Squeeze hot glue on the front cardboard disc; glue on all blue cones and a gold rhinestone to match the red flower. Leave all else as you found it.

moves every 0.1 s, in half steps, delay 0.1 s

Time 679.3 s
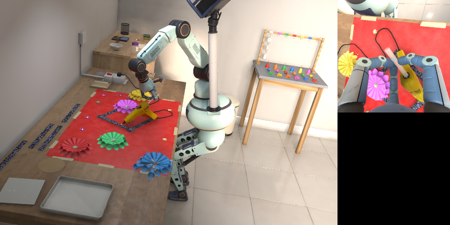C527 R504710694544585528466545418006t500493632i516509633m494503633e530612729

R493506495
R493506495
R493506495
R493504495
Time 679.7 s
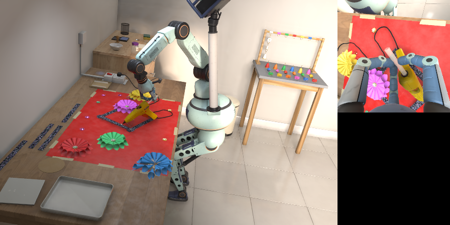C527 R503711693544585528466545418006t500493632i516509633m494503633e529613728

R493504495
R493506497
R493506497
R500500500
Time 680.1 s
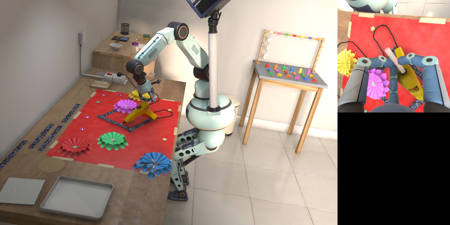C527 R502712692544585528466545418006t500493632i516508633m494503633e527614727

hold
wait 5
R500500500
R498502499
hold
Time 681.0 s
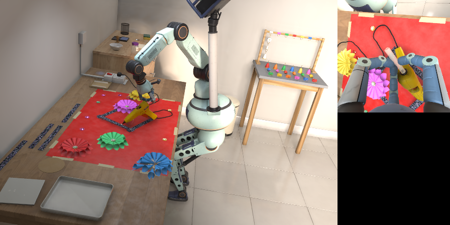C527 R502712692544585528466545418005t500493632i516509633m494503633e528614727

R498502499
R497502497
R497504497
R496504499
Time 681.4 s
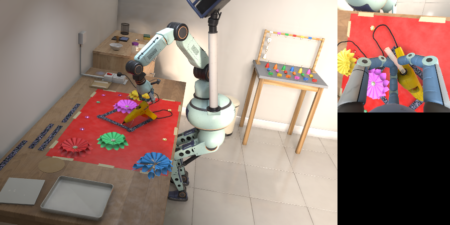C527 R501713692544585528466545418005t500493632i517508633m494503633e527615727

R496504499
R500500500
hold
hold
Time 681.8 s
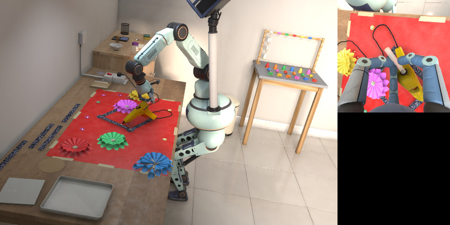C527 R501713692544585528466545418005t500493632i516508633m494503633e527615727

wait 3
R502500501
R504498501
R504498501
R504498501
R503498503
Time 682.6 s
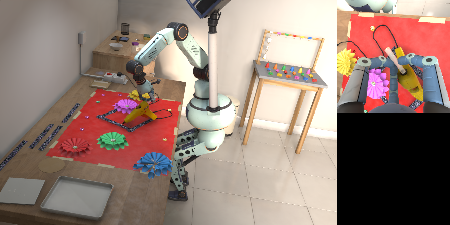C527 R502712692544585528466545418005t500493632i516509633m494503633e528614727

R503496503
hold
hold
hold
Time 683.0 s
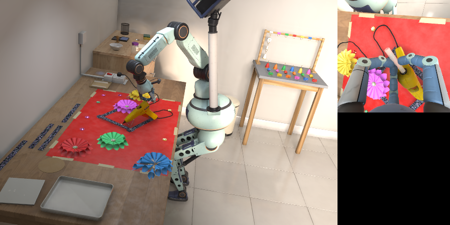C527 R502712693544585528466545418005t500493632i516509633m494503633e528614728

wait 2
R498502499
hold
R496502499
R497502497
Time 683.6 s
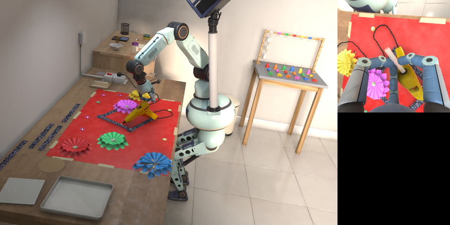C527 R502712693544585528466545418005t500493632i516508633m494503633e528614728

hold
hold
R500502500
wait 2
Rt500500499i495498498m501500498
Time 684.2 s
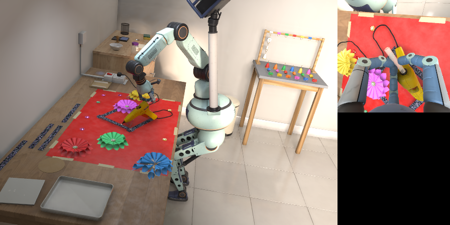C527 R502712692544585528466545418006t500492632i516508633m494503633e528614727

Rt500493500i498500499m494504499
Rt500489501i500501500m490506500
Rt500489501m490507500
Rm491506501
Rm493505501
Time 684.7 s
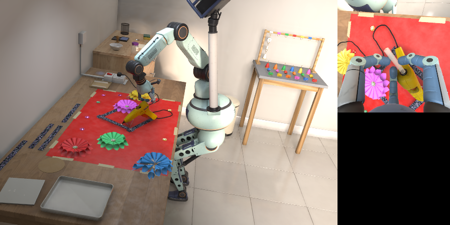C527 R502712692544585528466545418021t500481633i517509633m484509632e528614727

hold
Rt500501500i500501499
Rt500501500
R501500498m500501500
Rm501500500
R501500498m502500500
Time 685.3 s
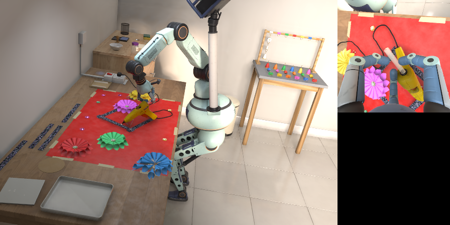C527 R502712692544585528466545418025t500481633i517510632m480511633e528614727

R503498499m503500500
R504498500m503500500
R504494500
R502490501i500499501m502499500
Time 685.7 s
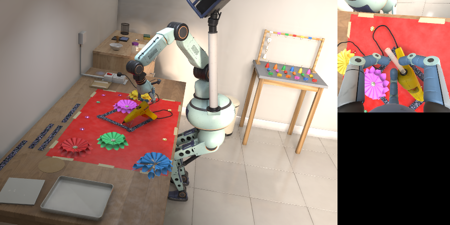C527 R502712692544585528466545418023t500481633i517510632m482511633e528614728

R500484500
R502476501
R502464501m500499500
R500456500
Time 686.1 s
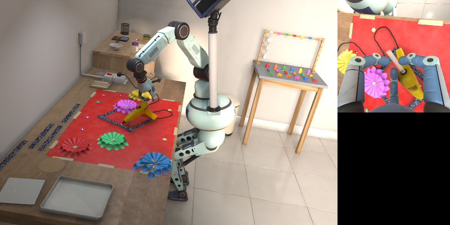C527 R503707692544585528466545418022t500481633i517509633m484510633e530612729

R500450500
R498450499
R500470500
R500490500
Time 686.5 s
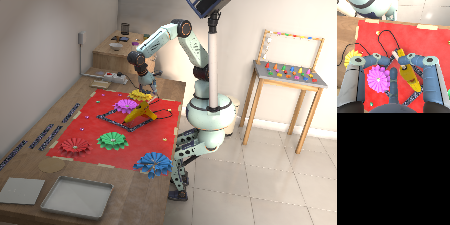C527 R502697692543586528466545417022t500481633i517509633m484509633e532609731

hold
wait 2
Rt500497502i502501502m498501502
Rt500484511i513508511m486508511
Rt500462516i533519516m467520516
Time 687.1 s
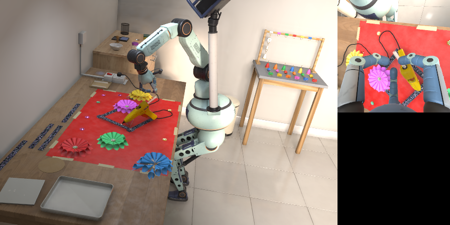C527 R502697692544585528466545418024t500480634i518510634m483510634e532609731

Rt500446512i547527512m453528512
Rt500457504i542525503m457525503
Rt500471498
hold
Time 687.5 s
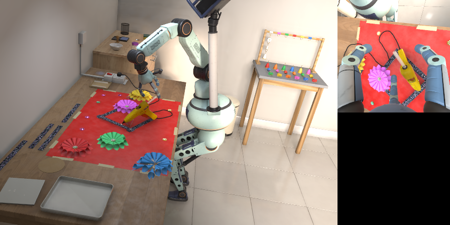C527 R502697692544585528466545418132t500427649i564537649m436537648e532609731

Ri504502499
Rt500498499
R498500506
R492498514499502502500
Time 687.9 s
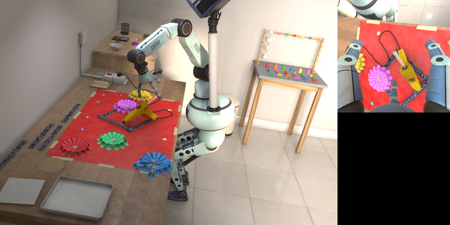C527 R502697692544585528466545418142t500418647i571541647m429541646e532609731

R476494538500508504500
R456490573501514509500
R440488601499520514500
R431488613498524516500
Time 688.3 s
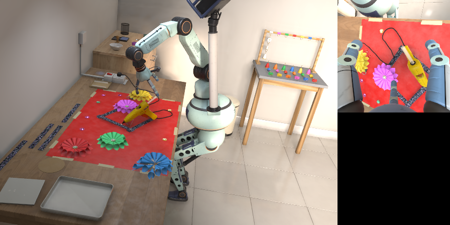C527 R495695704541588525457543420142t500418647i571541647m429541646e533606740

R430494616499528519500
R429506620499532519500
R432520617499534519500
R433534613496536520500
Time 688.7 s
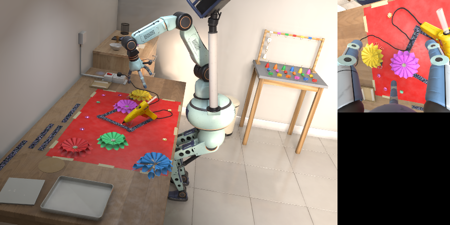C527 R480696729534593514435534432142t500418646i571541647m429541646e533603752

R431544613496538520500
R434550612495538517500
R432556611493536517500
R435556610493536517500
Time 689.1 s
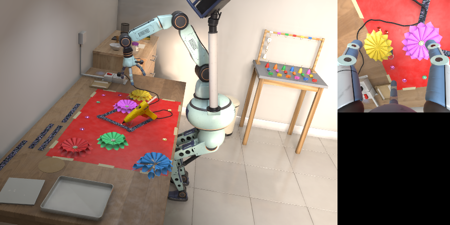C527 R465705753524597502415522453142t500418646i571541647m429541646e527607761

R433556609494536515500
R434554607493532512500
R439552600494526510500
R445548590494522509500
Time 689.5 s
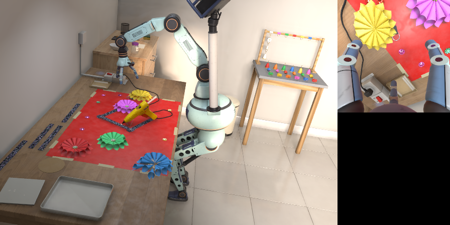C527 R451717777514599492404512475142t500418646i571541647m429541646e517616772

R458536567496516505500
R477520536499508504500
R490510515
hold
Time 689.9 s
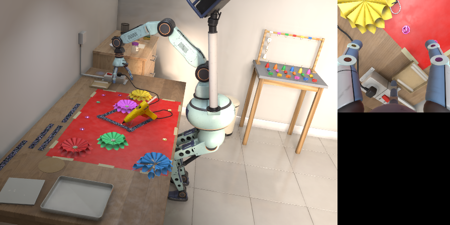C527 R444724789510599488402508484142t500418646i571541647m429541646e513622778

hold
hold
hold
R501506498
R500516500
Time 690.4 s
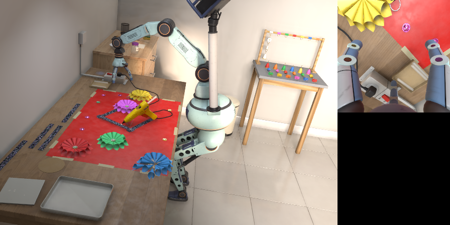C527 R443724789510599488402508484142t500418646i571541647m429541646e512622778

R500530500
R500542500
R500548500
R497544501
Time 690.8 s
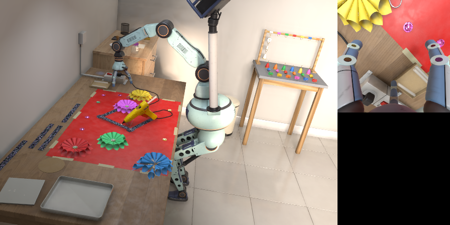C527 R443733789510599488402508484142t500418646i571541647m429541646e510626778

R497532501
R496518500
R496506500
R493502501
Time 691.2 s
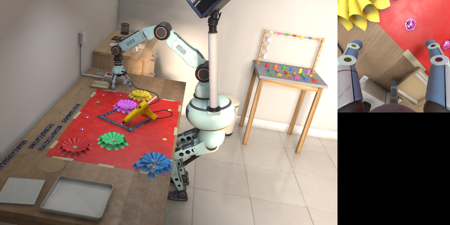C527 R443737790510599488402508484142t500418646i571541647m429541646e508629779

R488500504
R482500508
R475498509
R472500510
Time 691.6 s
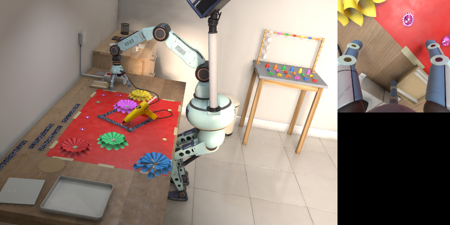C527 R439737791510599488402508484142t500418646i571541647m429541646e506632779

R470500512
R470500512
R470500512
R472502510
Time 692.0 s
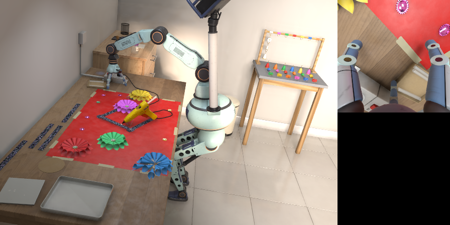C527 R432737793510599488402508484142t500418646i571541647m429541646e502638781

R470500512
R470500512
R475500509
R477500508
